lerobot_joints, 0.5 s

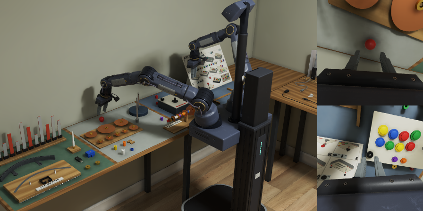R joints 3 37 5 83 -26 63 -1, 538 -239 173, 0 0 -100, -26 97 0, 19. L joints 23 63 4 41 -23 55 0, 681 458 75, 26 7 -96, -26 97 0, 50. Torso joints 540. Base. Camera -1454 1953 1372, 66 -61 -44, -68 -73 0
{"right_j1.pos": 3.3, "right_j2.pos": 37.3, "right_j3.pos": 5.3, "right_j4.pos": 82.8, "right_j5.pos": -26.4, "right_j6.pos": 62.6, "right_j7.pos": -1.3, "right_grip.pos": 17, "left_j1.pos": 23.3, "left_j2.pos": 62.7, "left_j3.pos": 3.8, "left_j4.pos": 40.7, "left_j5.pos": -23.4, "left_j6.pos": 54.6, "left_j7.pos": 0.0, "left_grip.pos": 45, "t1.pos": 540.3, "forward.pos": 0.0, "left.pos": 0.0, "turn_left.pos": 0.0}

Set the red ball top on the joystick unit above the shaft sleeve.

{"right_j1.pos": 3.4, "right_j2.pos": 37.4, "right_j3.pos": 5.3, "right_j4.pos": 82.8, "right_j5.pos": -26.4, "right_j6.pos": 62.6, "right_j7.pos": -1.3, "right_grip.pos": 17, "left_j1.pos": 24.1, "left_j2.pos": 67.0, "left_j3.pos": 3.4, "left_j4.pos": 39.1, "left_j5.pos": -23.4, "left_j6.pos": 51.7, "left_j7.pos": -0.2, "left_grip.pos": 45, "t1.pos": 540.3, "forward.pos": 0.0, "left.pos": 0.0, "turn_left.pos": 0.0}
